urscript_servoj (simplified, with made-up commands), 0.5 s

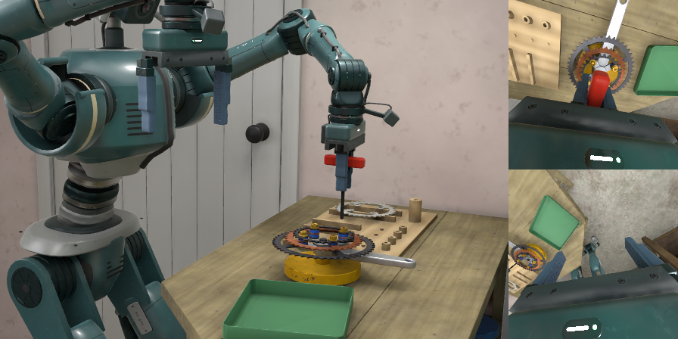R joints 145 58 -126 83 -64 107 -137, 435 -400 1206, 0 1 -100, -39 -92 0, 110. L joints 119 16 -122 82 122 -74 54, 507 77 1031, -1 1 -100, 2 -100 -1, 18. Torso joints 405. Base. Camera 945 -1261 1339, -42 89 -20, 90 43 1
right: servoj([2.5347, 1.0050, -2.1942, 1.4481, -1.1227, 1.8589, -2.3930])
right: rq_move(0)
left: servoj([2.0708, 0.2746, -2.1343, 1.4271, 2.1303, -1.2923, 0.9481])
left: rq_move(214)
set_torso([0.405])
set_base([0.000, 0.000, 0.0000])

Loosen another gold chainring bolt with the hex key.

right: servoj([2.5349, 1.0056, -2.1942, 1.4490, -1.1229, 1.8587, -2.3926])
left: servoj([2.0131, 0.2899, -1.9997, 1.4990, 2.0321, -1.3464, 0.0814])
left: rq_move(255)
set_base([0.000, 0.000, -0.0001])
